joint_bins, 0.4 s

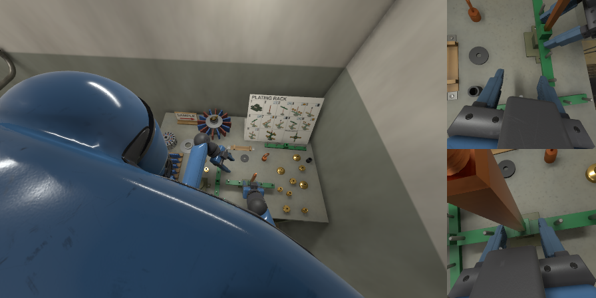R joints -52 -18 108 -17 -54 28, 350 43 914, 55 31 -78, 49 -87 0, 58. L joints 23 -13 112 39 -102 -91, 365 188 956, 16 -61 -78, -97 -26 0, 61. Torso joints 815. Base. Camera 84 37 1723, 39 27 -88, 56 -83 0

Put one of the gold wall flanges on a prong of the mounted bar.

127 127 130 127 127 129 164 128 128 128 128 128 128 165 128 128 128 128
